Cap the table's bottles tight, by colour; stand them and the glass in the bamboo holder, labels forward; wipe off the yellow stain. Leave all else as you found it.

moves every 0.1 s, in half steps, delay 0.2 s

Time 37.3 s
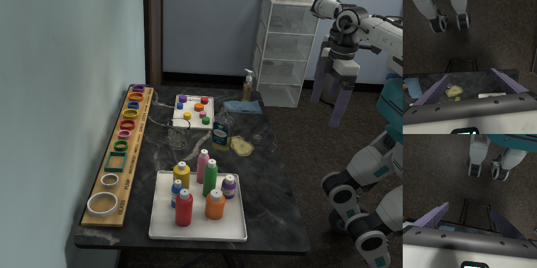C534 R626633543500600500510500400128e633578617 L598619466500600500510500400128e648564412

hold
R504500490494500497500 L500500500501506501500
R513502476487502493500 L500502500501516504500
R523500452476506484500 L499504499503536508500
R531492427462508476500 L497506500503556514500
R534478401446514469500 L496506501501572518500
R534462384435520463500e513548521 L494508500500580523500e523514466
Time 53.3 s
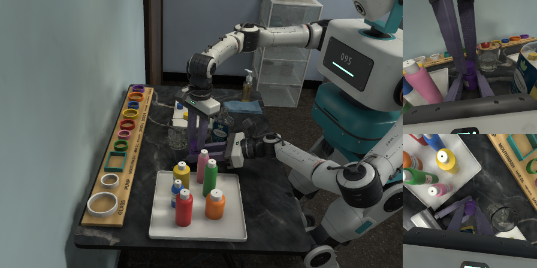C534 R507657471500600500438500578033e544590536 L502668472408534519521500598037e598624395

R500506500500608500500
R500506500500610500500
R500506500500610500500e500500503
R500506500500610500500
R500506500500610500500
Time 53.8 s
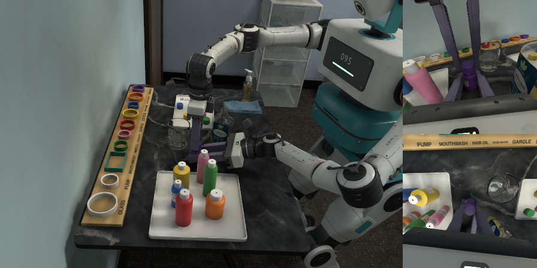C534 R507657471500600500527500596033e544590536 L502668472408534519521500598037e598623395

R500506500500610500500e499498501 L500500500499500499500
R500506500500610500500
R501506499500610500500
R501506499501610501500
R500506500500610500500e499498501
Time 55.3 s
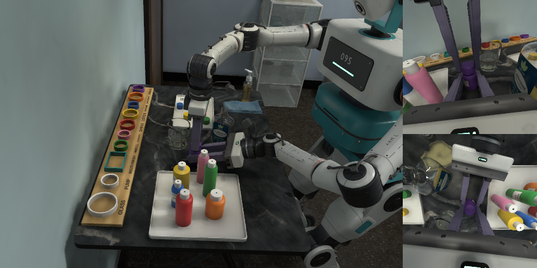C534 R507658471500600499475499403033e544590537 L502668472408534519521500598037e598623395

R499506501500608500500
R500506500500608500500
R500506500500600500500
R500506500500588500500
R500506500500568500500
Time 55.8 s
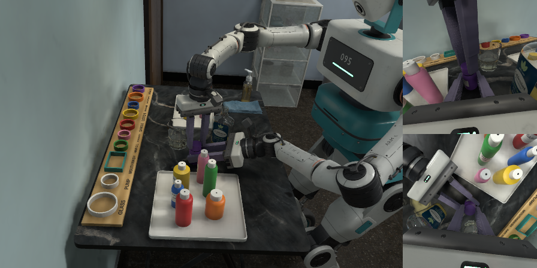C534 R507658471500600500404500470033e544590537 L502668472408535519521500598038e598623395

R500506500500550500500e500498500
R500506500500530500500
R501506501500516500500
hold
hold
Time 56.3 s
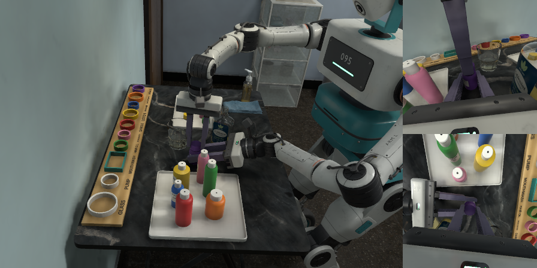C534 R507658471500600500402500519033e544589536 L502668472408534519521500598038e598623395

R500502500
R500500500501500499510
R500500500500500500508
hold
hold
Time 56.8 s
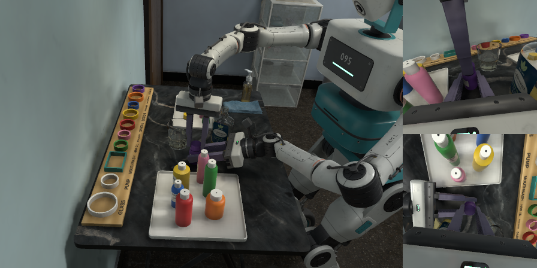C534 R507658471500600500402500520033e544590536 L502668472408534519521500598037e598623395

R500500500500496500500
R500500500501478499500
R500500500501454499500
R500500500500424500500
R501500501500402500500e500496506
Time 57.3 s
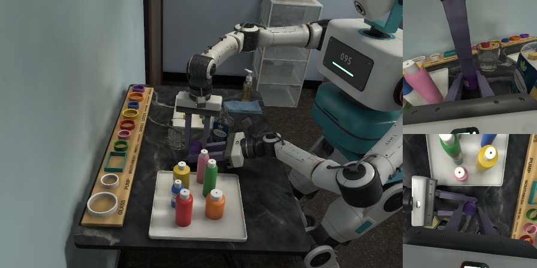C534 R507658471500600500400500508041e544590536 L502668472408534519521501598037e598623395

R501500501500394500500
R500498500500392500500
R500500500500392500500
R499500501500392500500e500496503
R500500500500390500500
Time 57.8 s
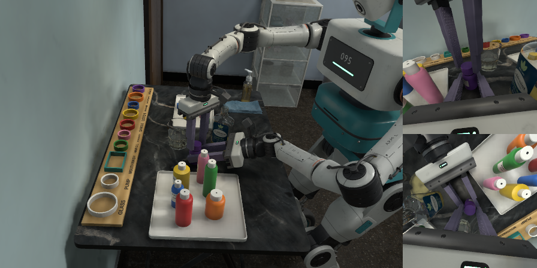C534 R507658471500600500435500424041e544590537 L502668472408534519521501598037e598623395

R499500499500390500500
R500502500500392500500
R500500500501392501500e500496500
R500500500501392501500
R500500500500392500500
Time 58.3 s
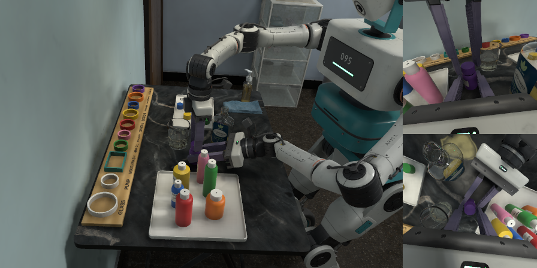C534 R507658471500600499523499403041e544590537 L502668472408534519521501598037e598623395

R500500500500392500500
R500500500500392500500e500494500
R501500499500392500500
R500498500501392501500
R500500500501390501500
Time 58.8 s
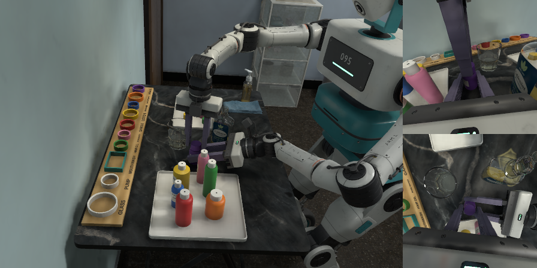C534 R507658471500600500598500480041e544590537 L502668472408534519521501598037e598623395

R500500500500394500500
R500500500500414500500e500496503
R499500501500436500500
R499500501500452500500
R500500500500464500481
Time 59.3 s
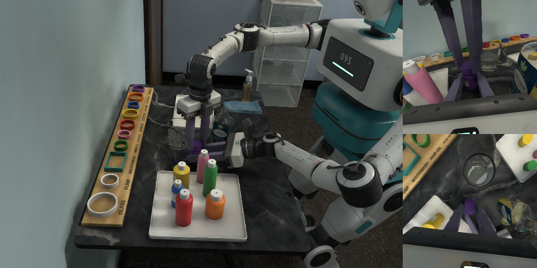C534 R507658471500600500575500567041e544590536 L502668472408534519521501598037e598623395

R500500500500480500500
hold
hold
R500500500500504500500
R500500500500522500500
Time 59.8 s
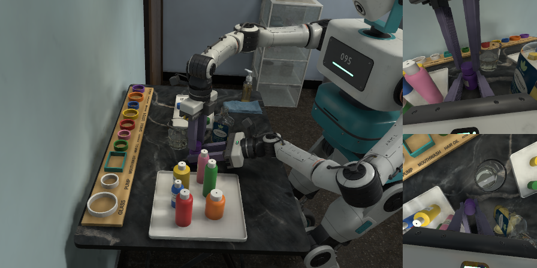C534 R507658471500600500558500582033e544590536 L502668472408534519521501598037e598623395

R500500500500548500500
R500500500500576500500e499494499
R500502500500598500500
R500502500500606500500
R500502500500608500500
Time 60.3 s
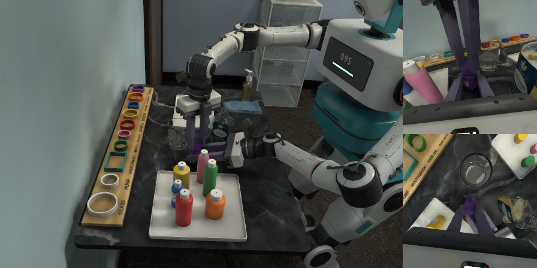C534 R507658471500600500583500556033e544589536 L502668472408534519521501598037e598623395

R500502500500610500500e499496499
R500502500500608500500
R500502500500608500500
R500502500500608500500
R500502500500608500500
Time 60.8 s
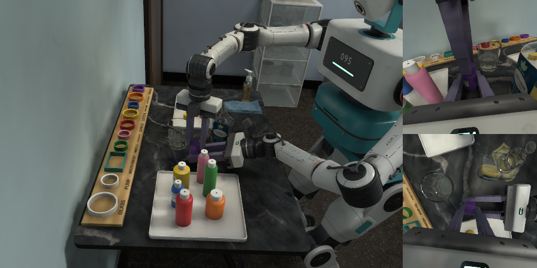C534 R507658471501600500586499449033e544589537 L502668472408534519521500598037e598623395

R500502500500610500500e499498499
R500502500500610500500
R500502500501608501500
R500500500501608499500e500494494
R500500500501606499500
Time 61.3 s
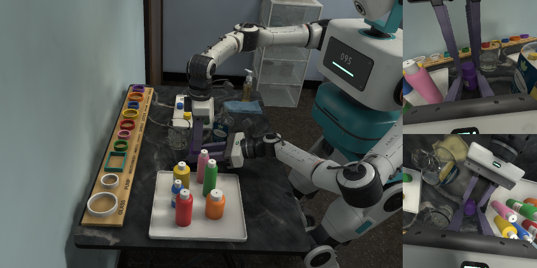C534 R507658471500600499510499400033e544590537 L502668472408534519521500598037e598623395

R500500500500598500500
R500500500500584500500
R500500500500562500500
R500500500501542499500
R500500500501532499500
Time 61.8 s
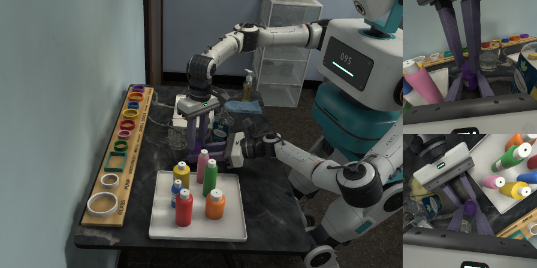C534 R507658471500600499425500434033e544590537 L502668472408534519521500598037e598623395

R500500500500528500500 L500500500499498501500
R500500500500526500500
R500500500501526499500
R500500500501524499500e501494496
R500500500500520500500
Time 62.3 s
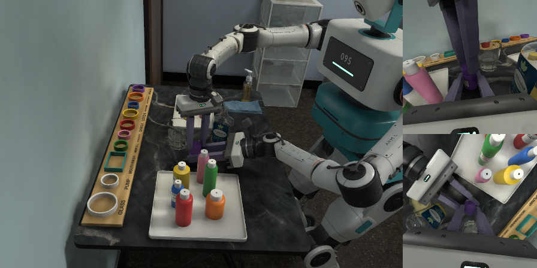C534 R507658471500600499408500461033e544590537 L502668472408534519520500598037e598623395

R500500500500514500500
hold
hold
L499502499500498500514
hold
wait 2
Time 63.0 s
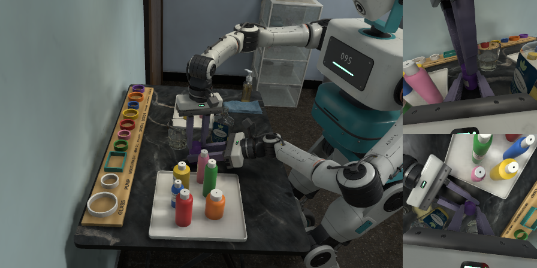C534 R507658471500600500403500474033e544590536 L502668472408534520522501598037e598623395

hold
hold
L500498500
L507496499
L514494497
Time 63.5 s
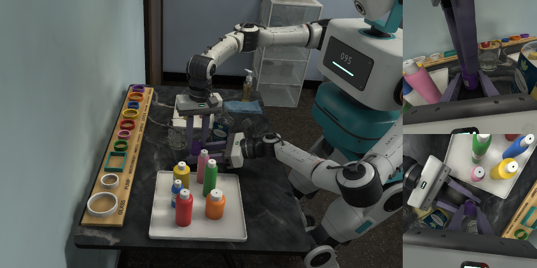C534 R507658471500600500403500475033e544590536 L502668472408534519521501598051e598623395

L528488494
L541480493
L557466492
L566454493
L564450496
